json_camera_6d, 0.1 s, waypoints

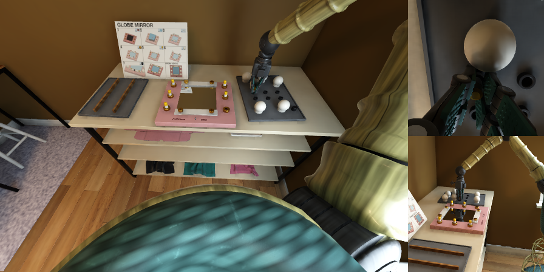R 284 -268 812, -1 60 80, 96 22 -16, 12. Base. Head -19 52. Camera 521, 0 -61 -79
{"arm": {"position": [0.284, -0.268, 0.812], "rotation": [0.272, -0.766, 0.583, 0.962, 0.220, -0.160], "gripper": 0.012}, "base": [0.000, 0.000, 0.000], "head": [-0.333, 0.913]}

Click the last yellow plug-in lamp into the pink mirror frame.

{"arm": {"position": [0.280, -0.303, 0.761], "rotation": [0.272, -0.766, 0.582, 0.962, 0.220, -0.159], "gripper": 0.000}, "base": [0.000, 0.000, 0.000], "head": [-0.332, 0.913]}
